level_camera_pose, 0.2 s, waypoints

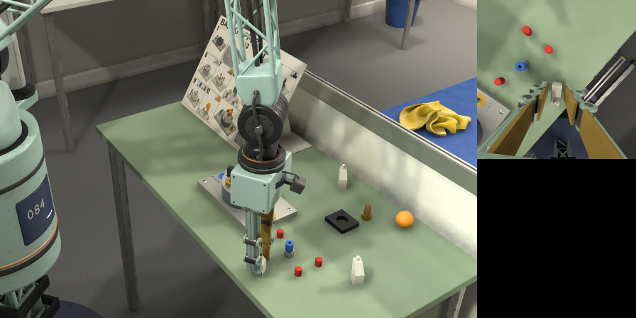R 52 890 982, 0 100 0, -43 0 -90, 36. Base. Camera 1693, 1 55 84, 100 -1 0
R513723496500600500457500410036 B500500500

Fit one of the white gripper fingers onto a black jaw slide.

R513723496500600500457500410009
